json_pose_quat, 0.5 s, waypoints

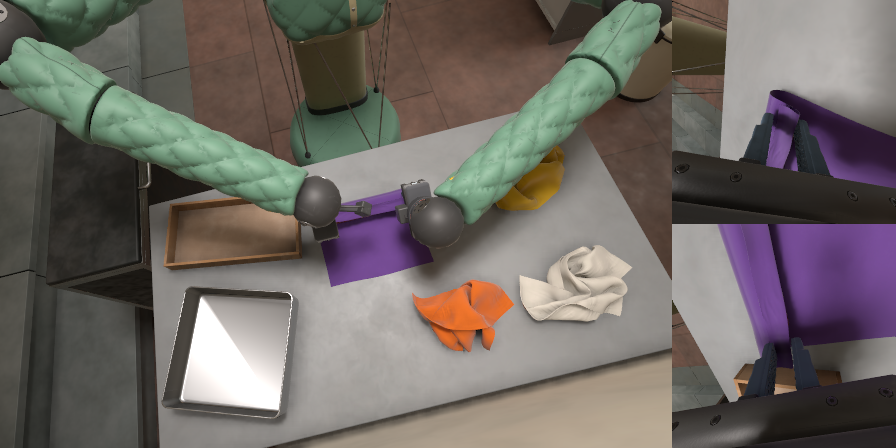R 713 -145 60, -23 0 -97, 97 1 -23, 19. L 715 47 56, -57 0 -82, 82 1 -57, 26. Base. Camera 1028 -109 830, -36 -2 -93, 21 97 -10
{"right": {"position": [0.713, -0.145, 0.060], "rotation": [0.081, -0.699, -0.705, 0.081], "gripper": 0.019}, "left": {"position": [0.715, 0.047, 0.056], "rotation": [0.213, -0.669, -0.679, 0.213], "gripper": 0.026}, "base": [0.000, 0.000, 0.000]}

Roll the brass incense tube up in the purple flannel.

{"right": {"position": [0.719, -0.145, 0.068], "rotation": [0.065, -0.701, -0.707, 0.064], "gripper": 0.030}, "left": {"position": [0.721, 0.046, 0.062], "rotation": [0.202, -0.673, -0.683, 0.201], "gripper": 0.030}}
